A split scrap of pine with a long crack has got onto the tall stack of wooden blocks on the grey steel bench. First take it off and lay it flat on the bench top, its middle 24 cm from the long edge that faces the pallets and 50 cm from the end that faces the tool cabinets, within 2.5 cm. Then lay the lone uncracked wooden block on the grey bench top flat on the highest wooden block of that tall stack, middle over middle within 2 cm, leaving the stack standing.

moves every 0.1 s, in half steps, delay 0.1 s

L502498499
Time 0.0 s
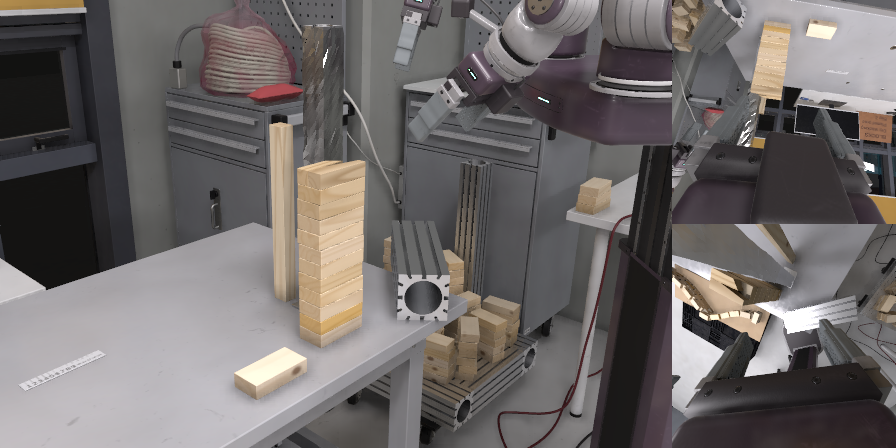C521 R531544584474595481511523597094e588435589 L538552486452573549429499430094e582445471

R502498506500502500500 L497502505495504497500
R504498514500504500500 L492506515487510491500
R502498524500510500500 L483510529477522485500
R502500537500516500500 L476514542468532480500
R505500548500520500500 L468518550461540477500
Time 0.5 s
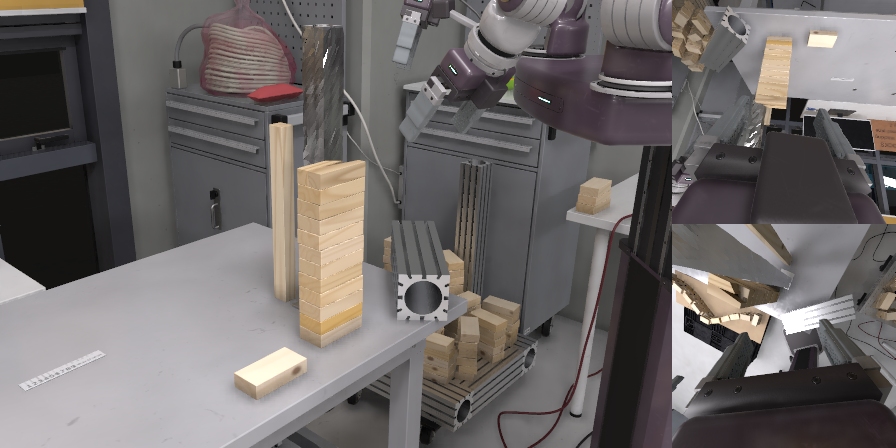C521 R531544588473595482516523596094e588435589 L535554490464582544421498439094e580443475

R506500554500522500500 L461520554459544480500
R509500558500522500500 L457520557458548484500
R511500557502524499500 L458520559460550490500
R515500554502522499500 L458520559462552496500
R517500547502520499500 L460520558462552498480
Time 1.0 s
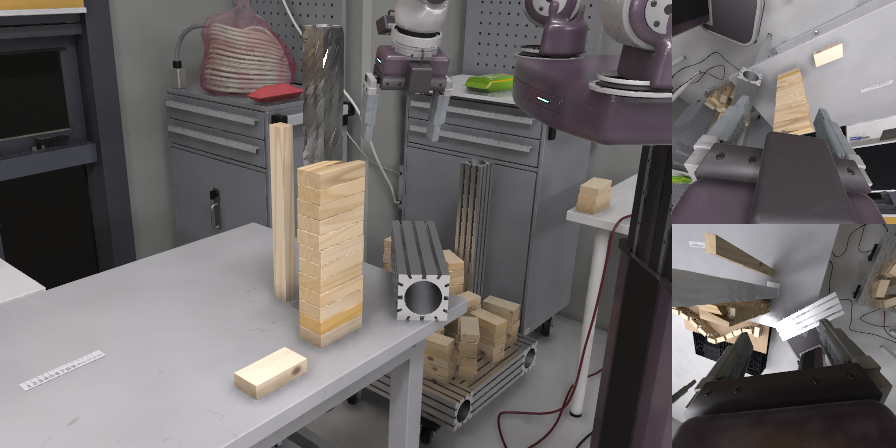C521 R533544602470595488535523591094e589435592 L524560505492598518402495480094e566444491

R516500537502516499500 L460522558461552502500
R513500525502512499500 L460522558461552508500
R507500512 L461522556460550513500
R503498503500502500500 L461520554459550515500
R502498499 L462520552457548518500
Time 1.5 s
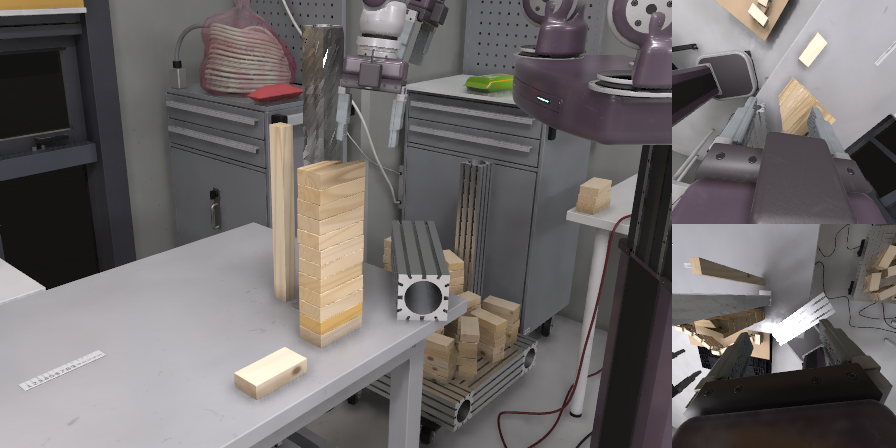C521 R535544610469595491545523587094e590435593 L512566521488598486405493530074e557452511

L466520551458546520500
L467518546456542522500
L470514543457538524500
L476510533462532521500
L485506523473522515500
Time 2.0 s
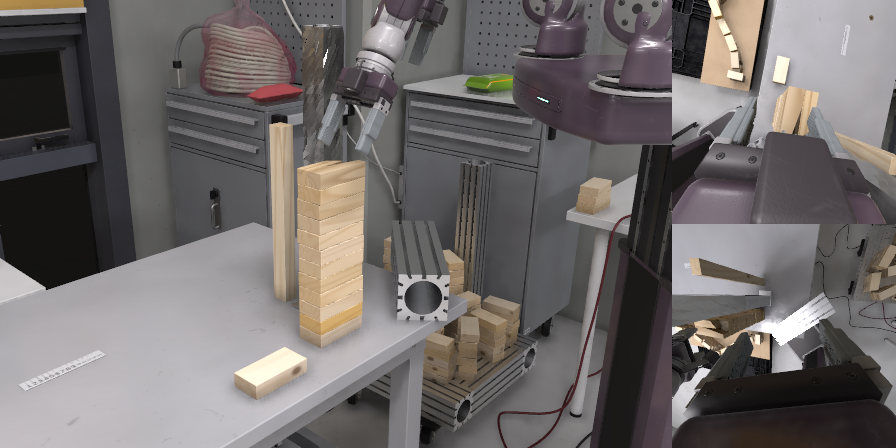C521 R535544610469595491545523586094e590435593 L503572535460582460426497567074e556465532

L492504508484512510500
hold
hold
L503498495
L503498497
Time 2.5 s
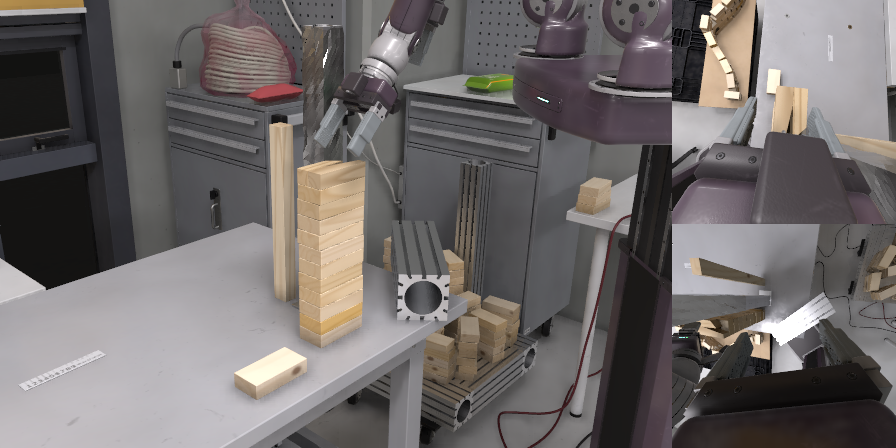C521 R535544610469595491545523586094e590435593 L501572537452576455431500572074e557471538

hold
R504498499
R505496497 L505496495
hold
hold
hold
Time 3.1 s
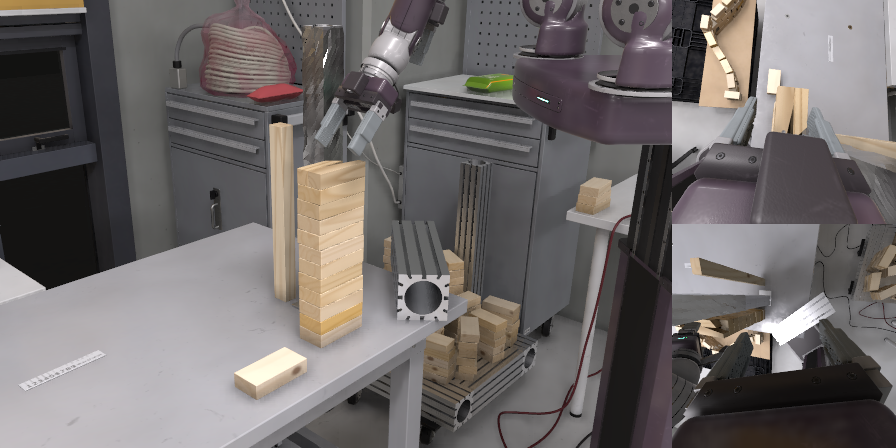C521 R535544610469595491545523586094e590435593 L501572537452576455431500572074e557470537

hold
L492506500498498501500
L482516503497496503500
L478528504495494503500
L480536501497494503500
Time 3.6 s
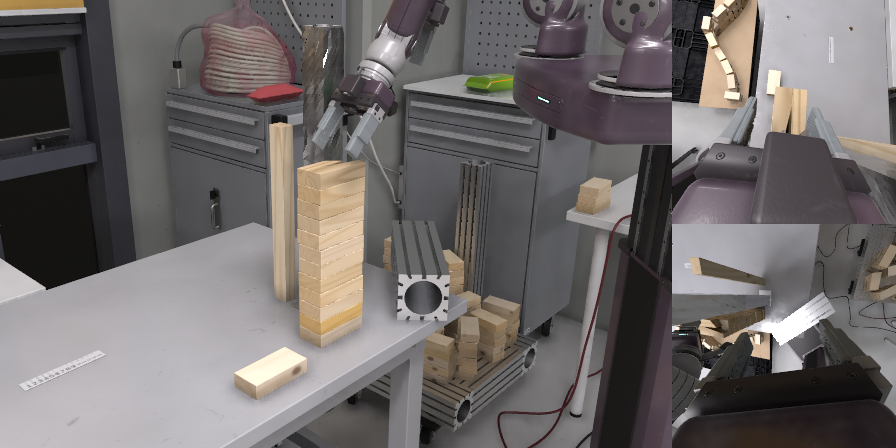C521 R535544610469595491545523586094e590435593 L499574537453575453430500571074e555473538

L487534497499498502500
L495526495
L499520496
L501516496
L501508498
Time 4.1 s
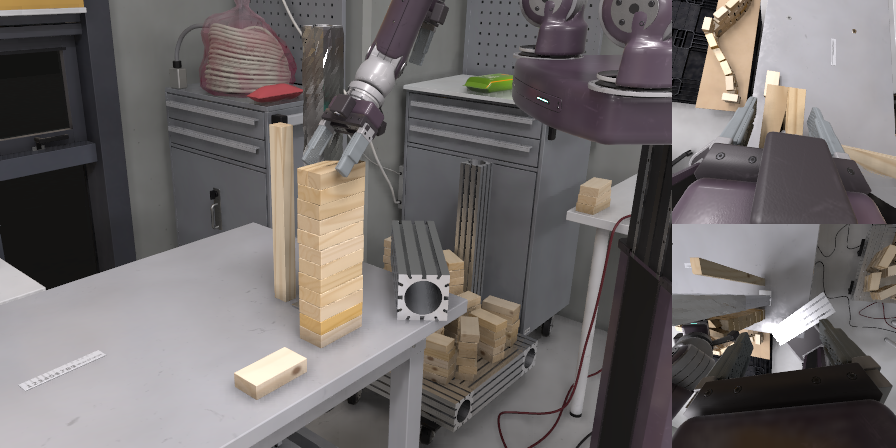C521 R535544610469595491545523586094e591435593 L495582537453573451428501570074e552482541

hold
hold
L501500498500500500460
L503500497500500500460
L503498497500500500460
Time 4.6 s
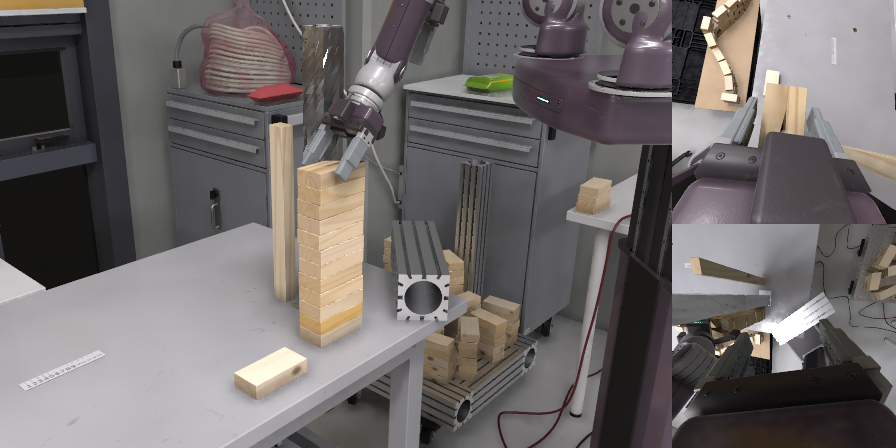C521 R535544610469595491545523586094e590435593 L495584537453573451428501570058e551483541

L503498497500500500490
L501496498500500500490
L503480497500500500490
L507464494
L512460491
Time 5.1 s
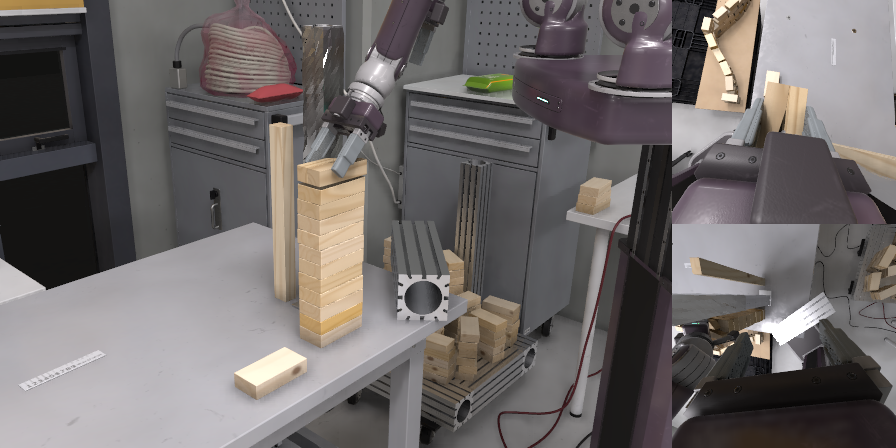C521 R535544610469595491545523586094e590435593 L495581537453573451428501570057e552482540

L517466485
L511478489
hold
hold
hold
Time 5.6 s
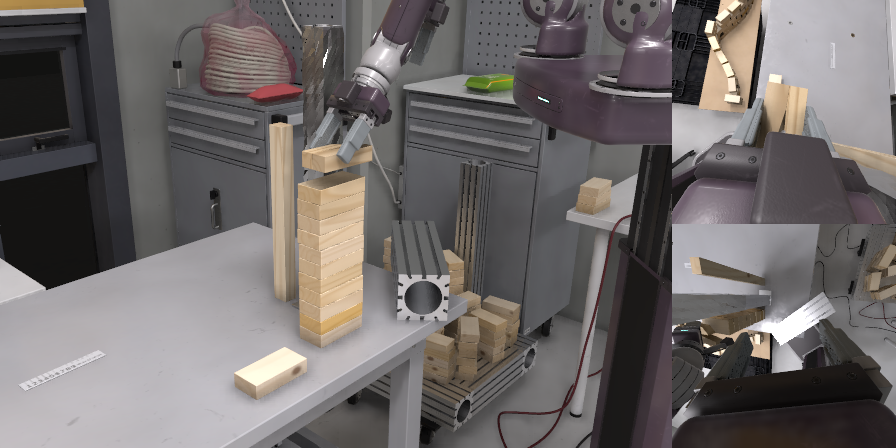C521 R535544610469595491545523586094e590435593 L497575535453573451428501570057e554476538

hold
hold
L492498494502506499500
L481500491505514497500
L468502488508524492500
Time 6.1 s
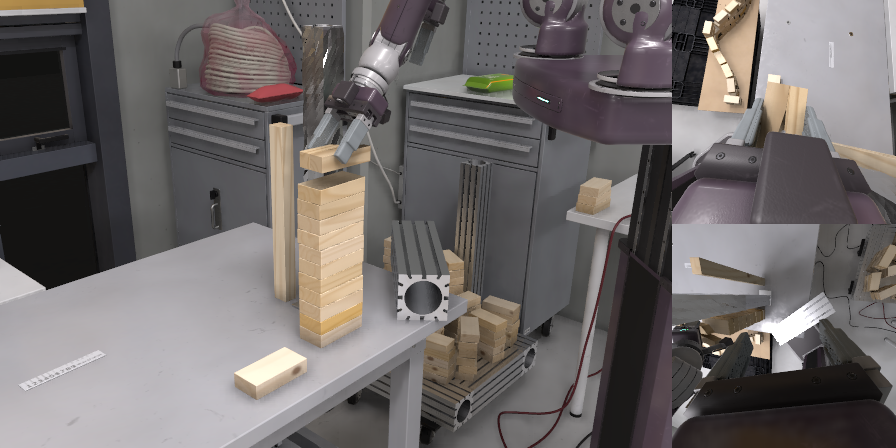C521 R535544610469595491545523586094e590435593 L496576535452574453430501572057e553475538

L459502486510530489500
L453502486511534487500
L453506486510536485500
L453508488510536485500
L451508488510534483500
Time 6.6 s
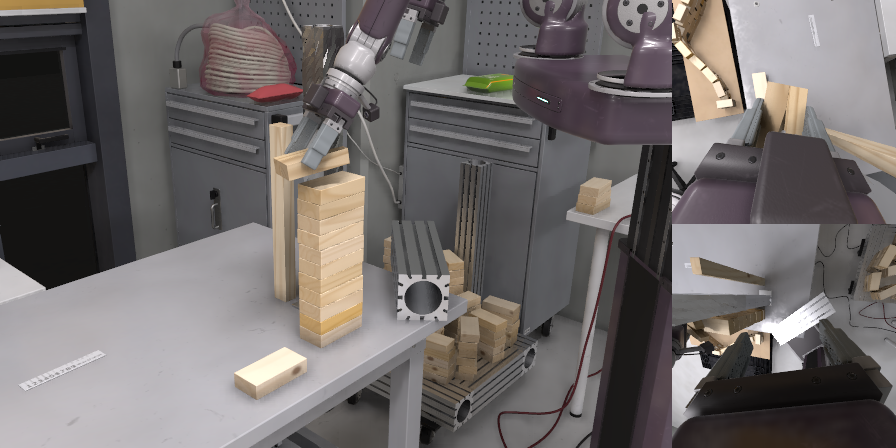C521 R535544610469595491545523586094e590435593 L484578532451583473454501589057e548473528

L451510488508534483500
L452512490506536484500
L448514491504536484500
L446516492505536486500
L445520494503538489500
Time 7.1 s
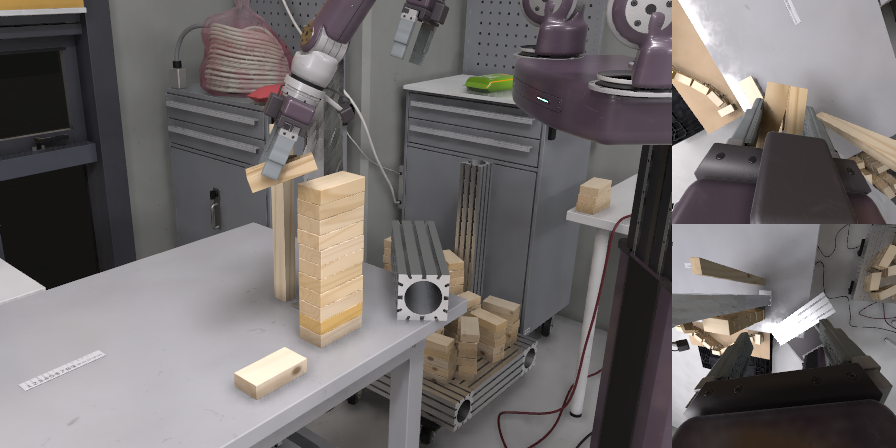C521 R535544610469595491545523586094e591435593 L470582529460591493484501599057e539477518

L443522495502540493500
L441524495502540499500
L439524496502540506500
L441524497501538512500
L442524501505534519500
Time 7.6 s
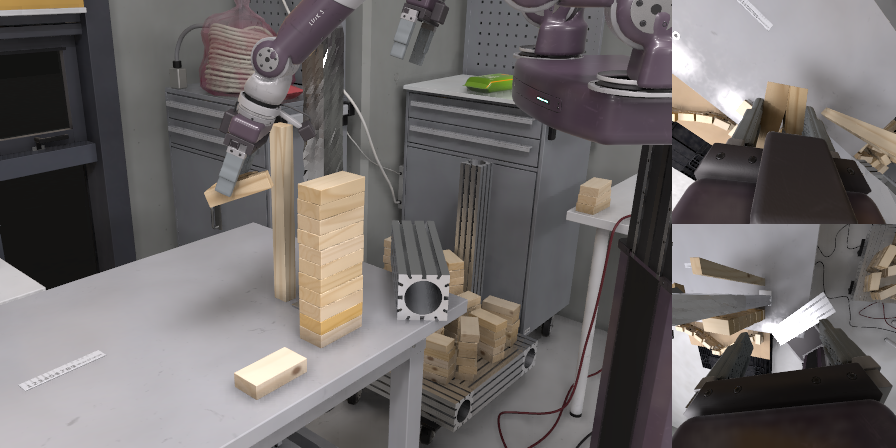C521 R535544610469595491545523586094e591435593 L454588528463592508520500598057e531492511

L447522504509530527500
L453518504512528530500
L460516505512524530500
L464512504512520528500
L474508503511514524500
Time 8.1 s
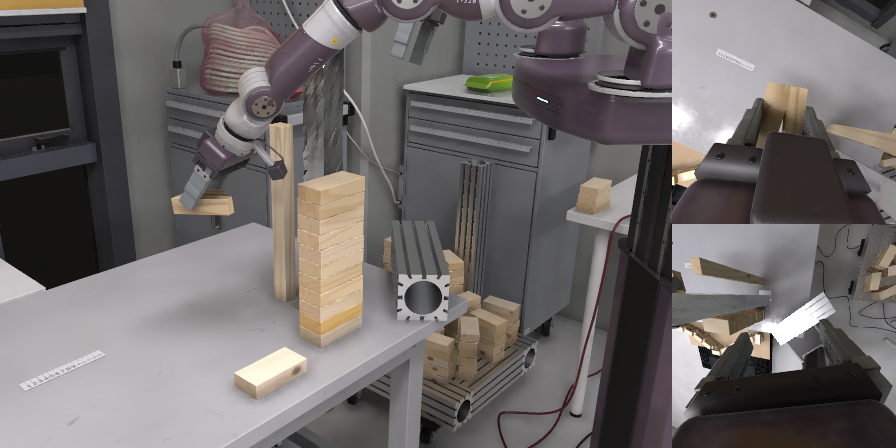C521 R535544610469595491545523586094e591435593 L441594530447580527544500590057e528506505

L484504502509510516500
L494500500505504509500
L500500500503502503500
L504498501
hold
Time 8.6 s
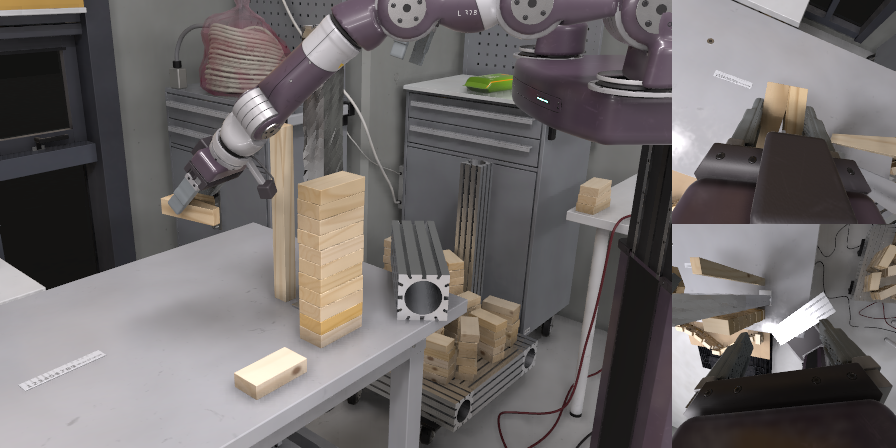C521 R535544610469595491545523586094e591435593 L437596530441573534550500587057e527512502

hold
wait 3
L504496501
hold
hold
hold
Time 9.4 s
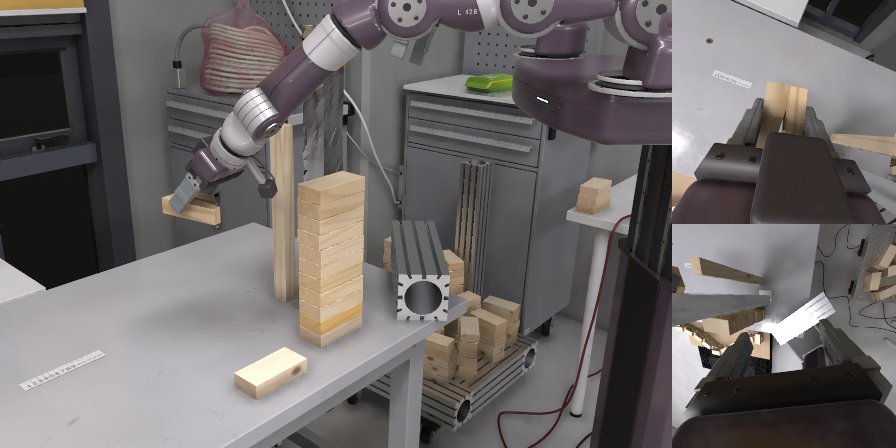C521 R535544610469595491545523586094e591435593 L437595530441573534550500587057e527512503

R504500499 L503500497
R504506499e498508501 L503506497e500510500
R501516498e498518501 L504516499e500520500
R501526498e500530500 L504526499e500528500
R502534499e500538500 L502534499e500536500
R504542499e498542501 L502542499e500546500
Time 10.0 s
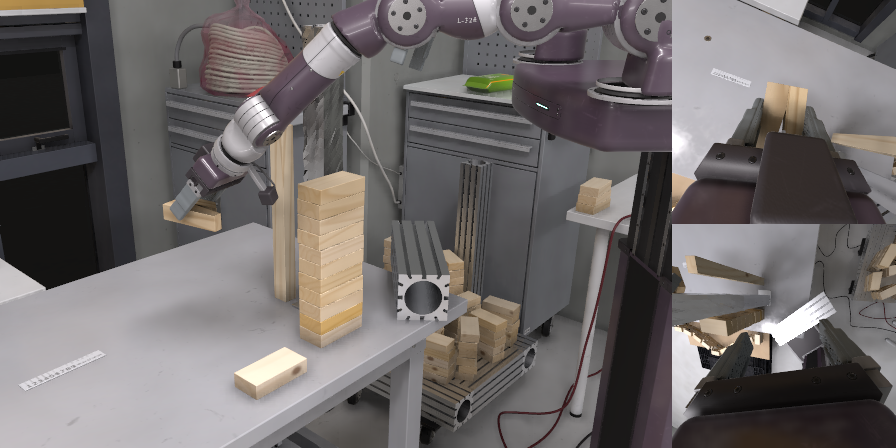C521 R535548610469595491545523586094e590438593 L437599530441573534550500587057e527516503

R504550499e491546505 L502548499e500552500
R502554499e489548507 L502550499e500556500
R502550499e495548503 L504550499e500554500
R503544497e498546501 L504544499e500548500
R503536497e500542500 L503536497e500540500
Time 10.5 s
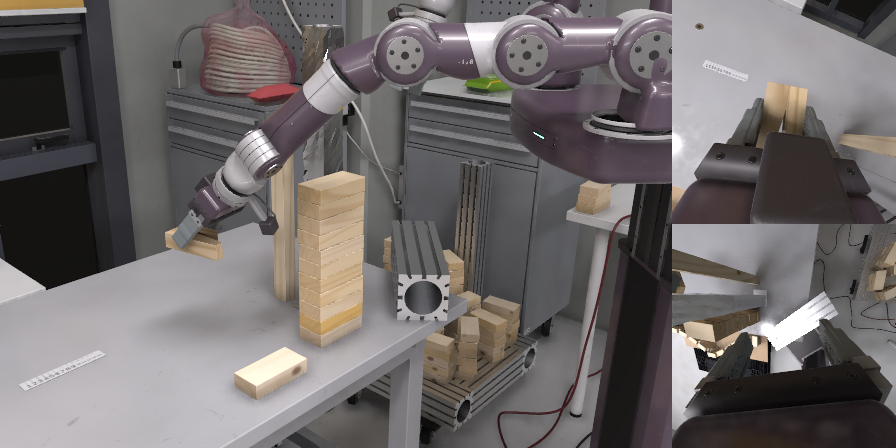C521 R535561610469595491545523586094e589451594 L437613530441573534550500587057e527529503

R504534499e500540500 L503532497e500538500
R504536499e498538501 L503534497e500538500
R502536499e498538501 L504536499e500540500
R502536499e498538501 L504536499e500540500
R502532499e498536501 L502530499e500536500
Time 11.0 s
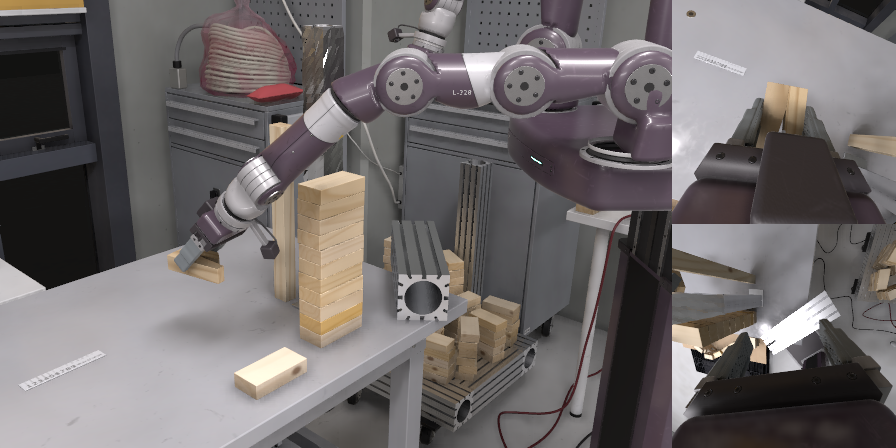C521 R535571610469595491545523586094e589461594 L437623530441573534550500587057e527540503

R502530499e500532500 L502528499e500532500
R503536497e498536501 L504534499e500538500
R503536497e498536501 L504534499e500538500
R502530499e498532501 L504530499e500534500
R502526499e498530501 L503526497e500530500
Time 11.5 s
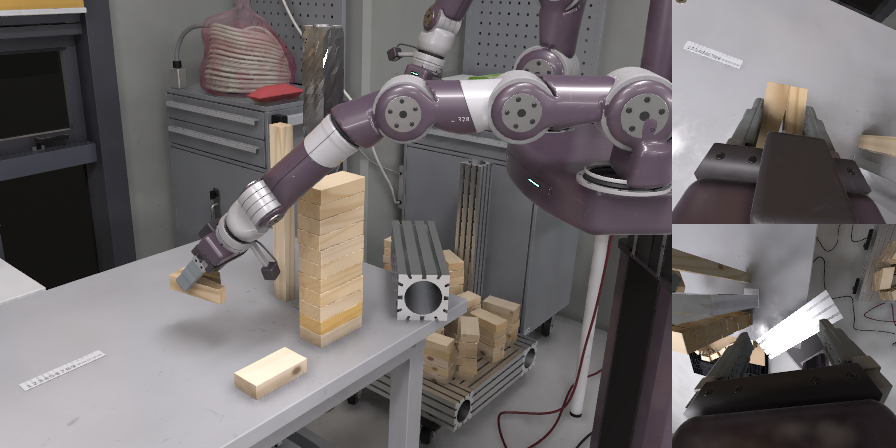C521 R535581610469595491545523586094e589471594 L437633530441573534550500587057e527549503

R504528499e498530501 L503526497e500530500
R504528499e498530501 L502528499e500530500
R502534499e498536501 L502532499e500536500
R501538498e500542500 L504538499e500540500
R501538498e500540500 L502536499e500540500
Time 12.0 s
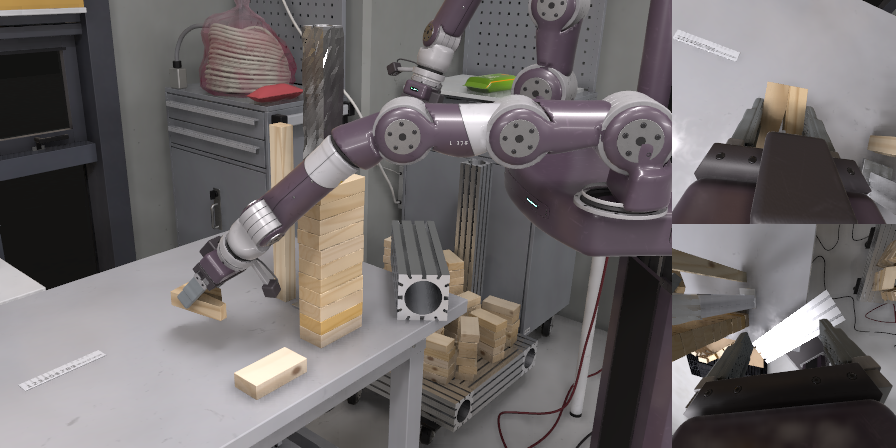C521 R535589610469595491545523586094e589479594 L437641530441573534550500587057e527557503

R504538499e498540501 L504536499e500542500
R502534499e498536501 L504532499e500536500
R502528499e498532501 L501528498e500532500
R502532499e498534501 L502532499e500536500
R502538499e500540500 L504538499e500540500
